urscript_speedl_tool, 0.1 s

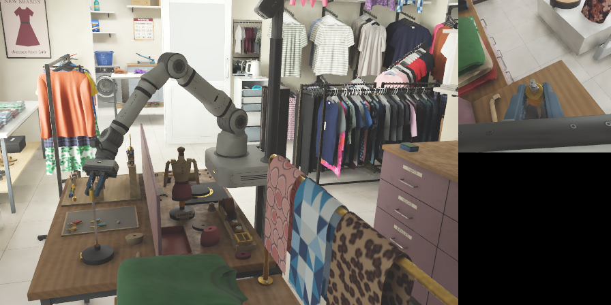R -457 535 1276, -12 65 -75, -99 0 16, 23. Base. Camera 786, 1 29 96, 100 -2 0

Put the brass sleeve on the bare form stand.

speedl(in_tool([-0.151, -0.001, 0.128, 0.00, 0.00, 0.00]), a=5)
rq_move(254)
set_base([0.000, 0.000, 0.00])
